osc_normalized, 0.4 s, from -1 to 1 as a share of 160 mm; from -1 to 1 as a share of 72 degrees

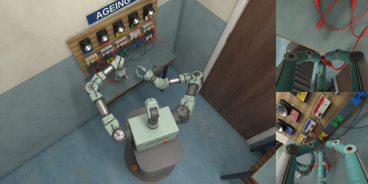R 571 -85 967, 85 52 1, 7 -8 -99, 22, tips 0 -19 146, 16 10 147, -16 10 147. L 553 66 920, 0 0 -100, 95 -30 0, 10, tips 0 16 132, 9 -6 132, -10 -6 132. Base. Camera -291 160 2298, 44 -12 -89, -32 -95 -3

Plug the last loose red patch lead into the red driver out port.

[-0.265, 0.521, -0.027, -0.106, -0.083, 0.084, 0.69, 0.000, 0.000, 0.000, 0.000, 0.000, 0.000, 0.000, 0.000, 0.000, -0.007, 0.289, 0.121, -0.002, 0.005, -0.350, 1.00, 0.000, 0.000, -0.006, -0.006, 0.006, -0.006, 0.006, 0.007, -0.006, 0.000, 0.000, 0.000]
